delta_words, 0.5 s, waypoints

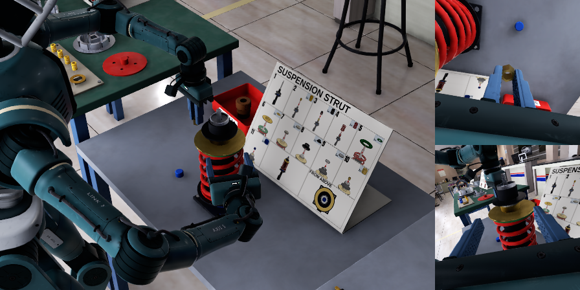R -20 1027 1218, -16 -1 99, 99 0 16, 80. L -104 1090 1482, 0 100 1, -58 -1 81, 18. Base. Camera 2022, -3 63 78, 100 4 0

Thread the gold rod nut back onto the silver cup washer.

R right 0 tipaway 0 L right 28 up 108 near 56 ccw 6 close 9
